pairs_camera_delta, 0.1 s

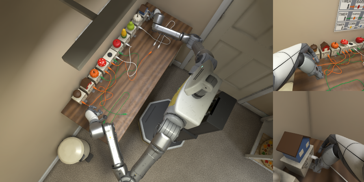R 121 -673 1734, -49 -2 87, 52 -81 28, 12, tips 16 30 122, 18 69 123, 7 48 71, -11 45 64. L -263 123 1318, 25 -19 95, 84 53 -11, 5, tips 17 -36 122, 18 -66 124, 7 -47 80, -11 -44 72. Base. Camera 1513, 6 -29 -96

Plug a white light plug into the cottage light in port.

R: position x=+12 y=+16 z=-16 rotation rx=+0.5 ry=-2.6 rz=-8.6 grip=+12 thumb thumb_x=-1 thumb_y=-8 thumb_z=+0 index index_x=-1 index_y=+8 index_z=+0 middle middle_x=-1 middle_y=+0 middle_z=+7 ring ring_x=+0 ring_y=-1 ring_z=+6 | L: position x=+0 y=+0 z=+0 rotation rx=+0.0 ry=-0.1 rz=+0.0 grip=-1 thumb thumb_x=+0 thumb_y=+0 thumb_z=+0 index index_x=+0 index_y=+1 index_z=+0 middle middle_x=+0 middle_y=+0 middle_z=+0 ring ring_x=+0 ring_y=+0 ring_z=+0
